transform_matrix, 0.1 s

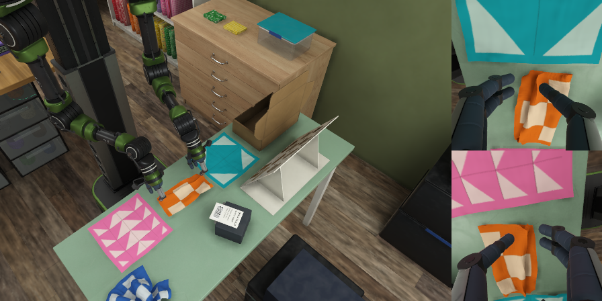R 492 -109 52, 0 0 -100, -100 7 0, 38, tips 0 -28 145, 12 27 147, -12 27 147. L 510 98 50, 1 0 -100, 100 -6 1, 37, tips 0 28 145, 12 -27 147, -12 -27 147. Base. Camera 1191 -434 1204, -45 46 -77, 70 71 2
right matrix: -0.070 -0.998 0.003 0.492 -0.998 0.070 0.000 -0.109 0.000 -0.003 -1.000 0.052; gripper: 0.038; thumb: 0.000 -0.028 0.145; index: 0.012 0.027 0.147; middle: -0.012 0.027 0.147
left matrix: 0.064 0.998 0.007 0.510 0.998 -0.064 -0.001 0.098 -0.001 0.007 -1.000 0.050; gripper: 0.037; thumb: 0.000 0.028 0.145; index: 0.012 -0.027 0.147; middle: -0.012 -0.027 0.147
base: 0.000 0.000 0.000

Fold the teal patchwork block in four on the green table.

right matrix: -0.055 -0.998 -0.004 0.499 -0.998 0.055 0.001 -0.119 -0.001 0.004 -1.000 0.079; gripper: 0.042; thumb: 0.000 -0.031 0.145; index: 0.012 0.029 0.147; middle: -0.012 0.030 0.147
left matrix: 0.033 0.999 0.007 0.515 0.999 -0.033 -0.001 0.103 -0.001 0.007 -1.000 0.078; gripper: 0.042; thumb: 0.000 0.030 0.145; index: 0.012 -0.029 0.147; middle: -0.012 -0.029 0.147
